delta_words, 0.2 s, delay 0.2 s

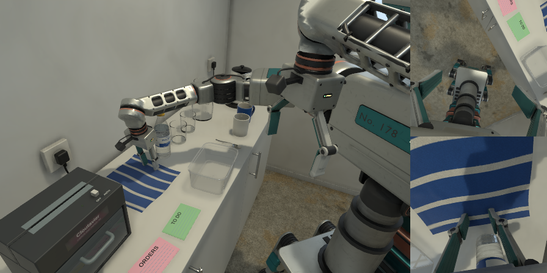R -204 634 805, 10 98 19, -88 0 48, 44. L 190 308 438, 0 100 0, -34 0 94, 144. Camera 656, 2 53 85, 100 -3 0

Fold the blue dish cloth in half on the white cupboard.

R right 1 down 4 away 1 tipaway 0 close 10 L right 1 up 1
